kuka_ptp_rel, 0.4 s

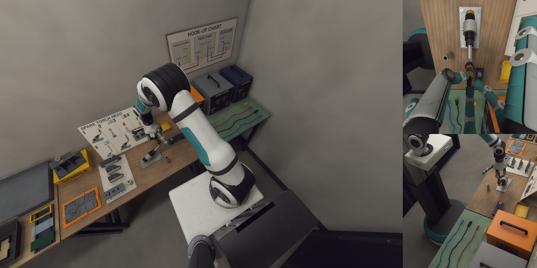R joints -19 42 98 0 40 68, 587 180 241, 0 0 -100, 65 -76 0, 18, tips 0 -16 146, 113 -37 129, 10 14 147, -10 14 147, -113 -36 129. Torso joints 892. Base. Camera 5 154 1006, 49 -27 -83, -48 -88 0

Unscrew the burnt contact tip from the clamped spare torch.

PTP_REL {A1 0.07, A2 0.09, A3 -0.12, A4 0.11, A5 0.13, A6 45.50}
GRIP(17.4)
